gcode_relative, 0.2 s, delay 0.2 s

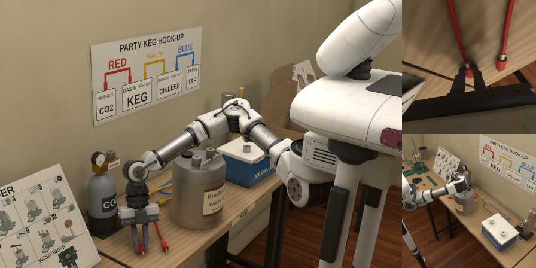R 652 202 20, -28 19 -94, -57 -82 0, 18. Base. Camera -142 1035 828, 54 -76 -36, -80 -60 4

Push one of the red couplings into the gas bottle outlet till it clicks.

G91 G1 X-1.9 Y-15.7 Z45.7 A-0.8 B-6.6 C3.9 S0.0
